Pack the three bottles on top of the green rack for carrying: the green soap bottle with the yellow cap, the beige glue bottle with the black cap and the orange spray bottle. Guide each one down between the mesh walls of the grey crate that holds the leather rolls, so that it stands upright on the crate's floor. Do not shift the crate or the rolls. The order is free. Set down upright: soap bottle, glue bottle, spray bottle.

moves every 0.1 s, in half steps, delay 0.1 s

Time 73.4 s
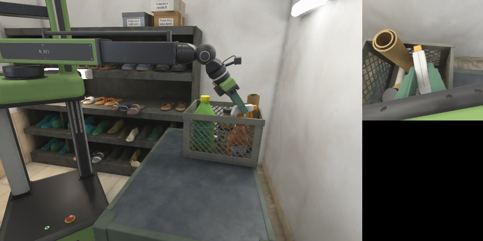C520 R562555432562579504507500400024e496502434

R497510499e499514498
R497510499e499514498
R500496500e498500501
Re503496501
hold
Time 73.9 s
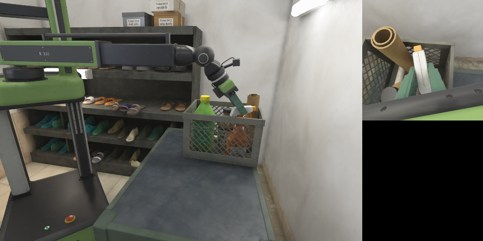C520 R562556432562578504507500400024e496504434

hold
hold
R498500501500500500522
hold
hold
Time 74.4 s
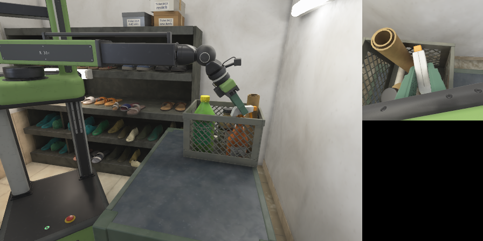C520 R562556432562579504507500400031e496503434

hold
hold
hold
R500498500
R500490500e499490498
